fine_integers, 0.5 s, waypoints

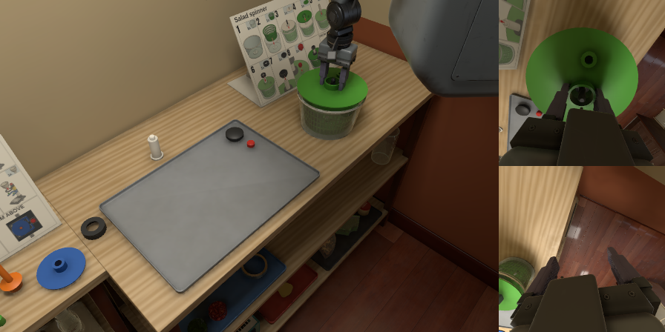R 540 -262 1102, 0 0 -100, -22 -98 0, 94. L 475 126 1034, 0 0 -100, -53 -85 0, 48. Base. Camera -506 352 1693, 70 2 -72, 0 -100 -2
53957,-26204,110208,-31188,3413,14,9400,47503,12606,103424,-30178,8647,-26,4842,0,0,0

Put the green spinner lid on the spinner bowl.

54007,-26177,110261,-31185,3413,10,9400,47485,12598,102187,-30174,8654,-58,3991,-3,-6,1
